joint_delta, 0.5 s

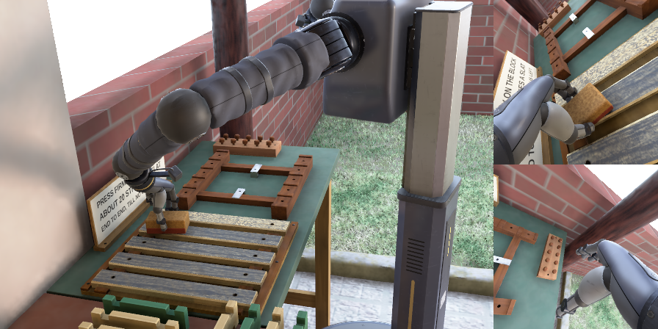R joints 45 70 -36 144 56 -91 61, 406 -253 285, 0 0 -100, 100 0 0, 96, tips 15 -12 123, 21 106 124, 4 106 125, -13 107 122, -28 104 102. L joints 61 72 -95 91 123 -42 -80, 436 340 42, -1 0 -100, -28 96 0, 47, tips 25 -14 124, 23 -77 125, 5 -74 124, -10 -43 56, -22 -42 51. Torso joints 774. Base. Camera -423 1211 691, 52 -76 -39, -83 -55 -5

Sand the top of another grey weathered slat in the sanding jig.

R506495499497503494498500 L489582441655431599552486t495455485i499522495m500519493r500501500l500500500 T498 B500500500
